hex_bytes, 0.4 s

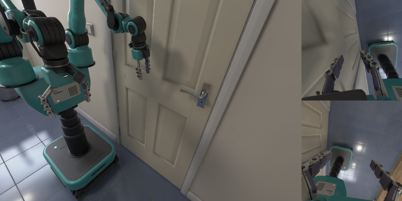R -266 340 416, 0 100 0, -61 0 -79, 116. L -15 340 758, 16 96 22, -59 27 -76, 56. Camera 1408, 4 57 82, 100 -7 0

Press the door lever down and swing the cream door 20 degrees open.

6B794B808800800800000C9D85F7F6A3A8067F2836
